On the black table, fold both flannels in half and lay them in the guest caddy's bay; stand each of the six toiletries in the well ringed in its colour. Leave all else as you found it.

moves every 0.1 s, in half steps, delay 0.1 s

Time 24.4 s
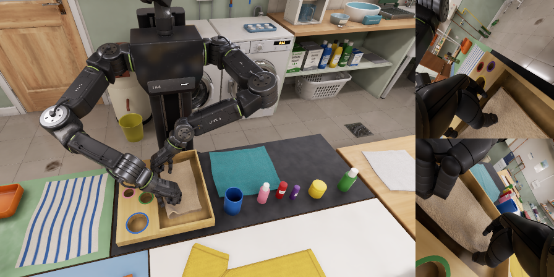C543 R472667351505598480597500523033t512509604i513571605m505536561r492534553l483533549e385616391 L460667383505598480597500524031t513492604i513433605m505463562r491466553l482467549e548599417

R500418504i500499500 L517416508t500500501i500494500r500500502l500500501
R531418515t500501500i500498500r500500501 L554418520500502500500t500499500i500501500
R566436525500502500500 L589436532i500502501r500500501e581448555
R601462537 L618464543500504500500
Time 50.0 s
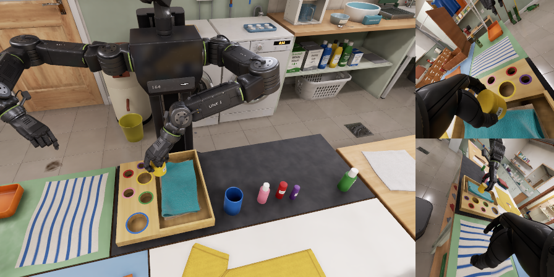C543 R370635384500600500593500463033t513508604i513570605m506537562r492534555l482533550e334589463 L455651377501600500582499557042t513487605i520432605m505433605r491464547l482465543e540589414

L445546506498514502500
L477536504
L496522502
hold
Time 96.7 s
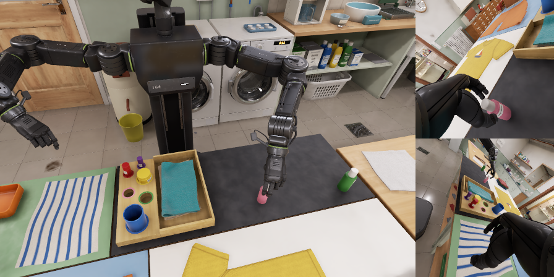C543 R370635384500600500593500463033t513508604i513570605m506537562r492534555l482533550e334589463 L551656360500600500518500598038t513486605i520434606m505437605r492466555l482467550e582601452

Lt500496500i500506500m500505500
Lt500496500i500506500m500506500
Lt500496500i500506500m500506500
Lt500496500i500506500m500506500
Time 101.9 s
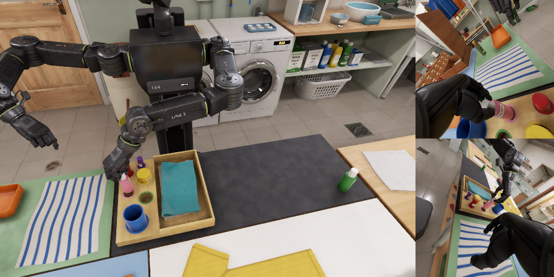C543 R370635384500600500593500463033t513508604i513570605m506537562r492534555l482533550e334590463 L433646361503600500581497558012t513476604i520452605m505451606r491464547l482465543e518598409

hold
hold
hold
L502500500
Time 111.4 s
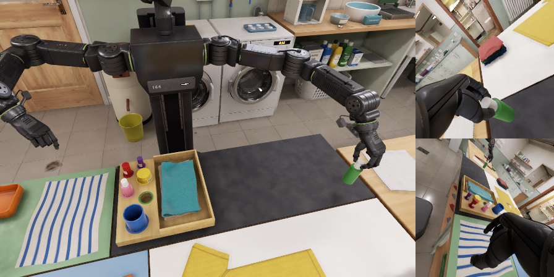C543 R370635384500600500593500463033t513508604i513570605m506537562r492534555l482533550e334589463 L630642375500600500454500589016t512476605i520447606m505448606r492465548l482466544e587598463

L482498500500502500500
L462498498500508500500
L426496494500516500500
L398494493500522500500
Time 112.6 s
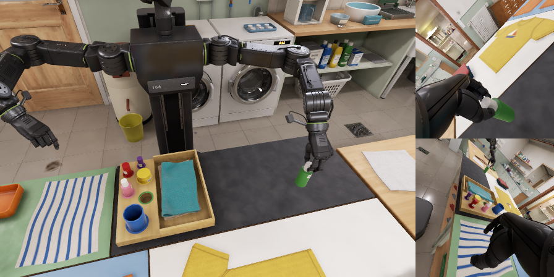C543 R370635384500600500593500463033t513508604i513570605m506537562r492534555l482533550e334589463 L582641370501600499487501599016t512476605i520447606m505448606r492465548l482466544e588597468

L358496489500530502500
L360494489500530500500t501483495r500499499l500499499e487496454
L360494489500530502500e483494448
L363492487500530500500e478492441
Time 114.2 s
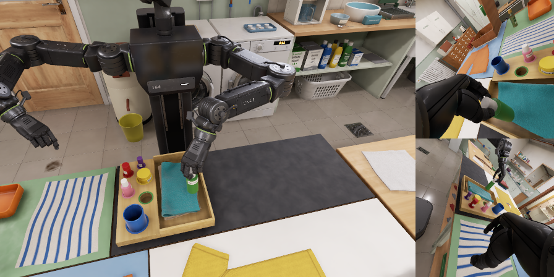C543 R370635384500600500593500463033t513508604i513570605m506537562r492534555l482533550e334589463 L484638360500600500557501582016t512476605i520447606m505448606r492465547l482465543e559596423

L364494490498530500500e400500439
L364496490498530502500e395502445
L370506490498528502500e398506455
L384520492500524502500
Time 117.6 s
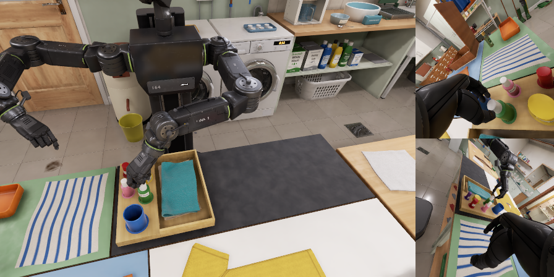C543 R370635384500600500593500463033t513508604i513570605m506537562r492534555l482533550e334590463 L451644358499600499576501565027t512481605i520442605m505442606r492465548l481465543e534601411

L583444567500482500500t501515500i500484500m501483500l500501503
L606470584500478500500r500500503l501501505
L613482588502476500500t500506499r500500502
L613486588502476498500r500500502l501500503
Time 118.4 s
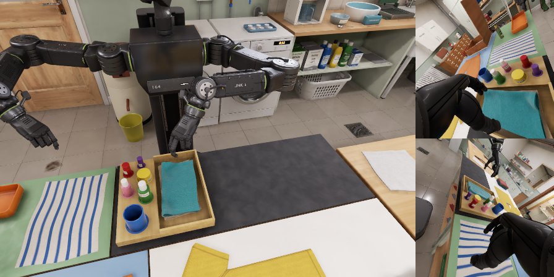C543 R370635384500600500593500463033t513508604i513570605m506537562r492534555l482533550e334589463 L486632385500600499556502583061t513497604i520424606m505424606r492466555l482467550e570592433

L606488584504478498500e577494605
L585490569504482498500e559494591
L561494551502486500500
L535496528
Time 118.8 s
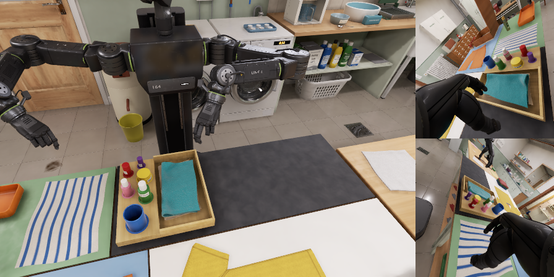C543 R370635384500600500593500463033t513508604i513570605m506537562r492534555l482533550e334589463 L500630396500600499547501588061t513497604i520424606m505424606r492466555l482467550e579591447

hold
hold
L502500502
hold
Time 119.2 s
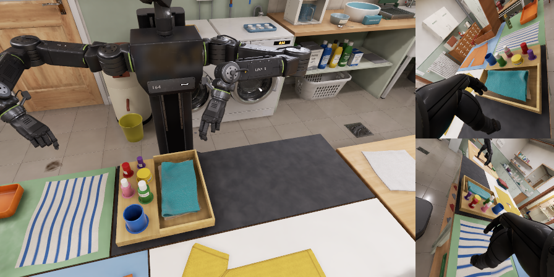C543 R370635384500600500593500463033t513508604i513570605m506537562r492534555l482533550e334590463 L503630398500600500545501590061t513497604i520424606m505424606r492466555l482467550e582591452

hold
hold
hold
L502500502
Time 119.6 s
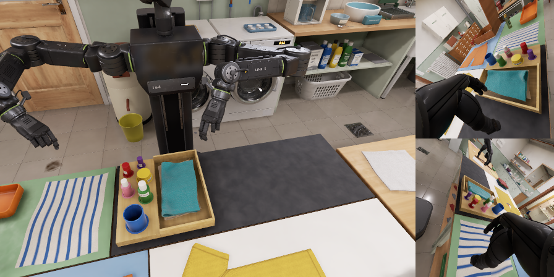C543 R370635384500600500593500463033t513508604i513570605m506537562r492534555l482533550e334590463 L503630398500600500545500589061t513497604i520424606m505424606r492466555l482467550e582591452

hold
hold
hold
hold
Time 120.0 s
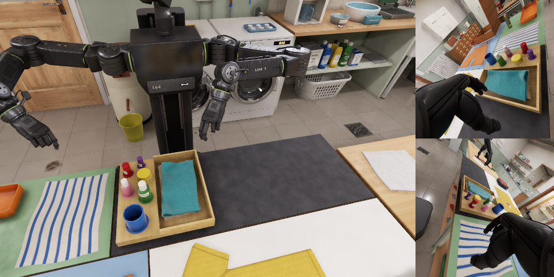C543 R370635384500600500593500463033t513508604i513570605m506537562r492534555l482533550e334590463 L503630398500600500545500589061t513497604i520424606m505424606r492466555l482467550e582591452

done
